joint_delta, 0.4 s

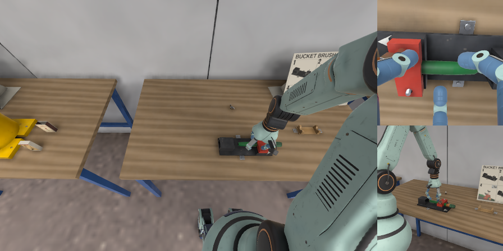R joints 14 18 129 3 26 -79, 340 -94 84, -1 -1 -100, 47 88 -1, 51, tips 0 -37 147, 27 16 146, -27 16 146. Torso joints 281. Base. Camera 42 210 698, 54 0 -84, 0 -100 0

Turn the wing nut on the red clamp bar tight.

R541524455514522447496t500506499i500500500m500501500 B500500500
